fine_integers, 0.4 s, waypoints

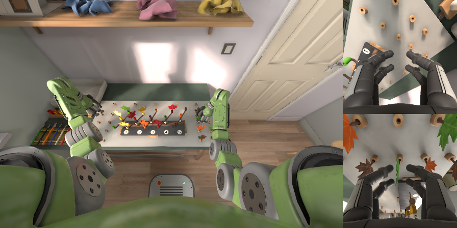R 543 -210 890, -1 31 -95, -100 0 1, 27, tips 19 -21 147, 18 22 147, -18 21 146, -18 -21 146. L 549 496 984, 12 -17 -98, 81 59 0, 27, tips 19 21 147, 18 -22 147, -18 -21 147, -18 21 147. Base. Head 0 57. Camera 105 1 1625, 54 0 -84, 0 -100 0
54270,-20956,88968,-20604,20538,3304,2701,1870,-2114,14650,1842,2187,14675,-1842,2144,14643,-1842,-2126,14624,54901,49605,98366,13447,26293,-1382,2707,1857,2130,14672,1842,-2177,14669,-1842,-2109,14709,-1842,2141,14703,0,0,0,2,9954

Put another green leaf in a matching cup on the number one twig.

54258,-20999,88030,-20567,20566,3229,2663,1869,-2085,14582,1842,2200,14637,-1842,2145,14630,-1842,-2195,14610,54887,49606,98357,13452,26298,-1365,2738,1859,2114,14670,1842,-2179,14666,-1842,-2118,14704,-1842,2151,14698,-4,-2,-1,-14,9956
